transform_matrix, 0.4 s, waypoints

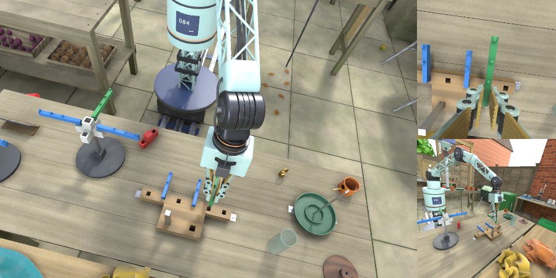R 1070 316 918, 19 0 -98, 1 100 0, 11. Base. Camera 1386 271 1679, -56 -1 -83, -20 97 12
matrix: -0.983 0.010 0.186 1.070 0.010 1.000 -0.001 0.316 -0.186 0.001 -0.983 0.918; gripper: 0.011
base: 0.000 0.000 0.000

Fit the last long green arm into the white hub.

matrix: -0.889 0.428 0.163 1.066 0.421 0.904 -0.077 0.281 -0.180 0.000 -0.984 0.994; gripper: 0.000
